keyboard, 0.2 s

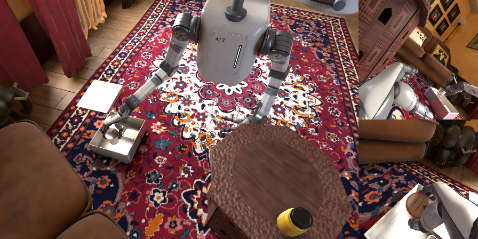R -321 943 605, -6 91 -41, -100 -7 0, 52, tips 15 13 125, 21 81 125, 4 80 126, -12 75 122, -28 76 109. L 245 866 638, -98 9 18, 20 23 95, 96, tips 15 12 123, 21 -106 124, 4 -106 125, -13 -107 122, -28 -104 102. Camera 1072, 2 79 61, 100 -3 0

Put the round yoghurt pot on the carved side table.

R> d4 r22 s2 x15
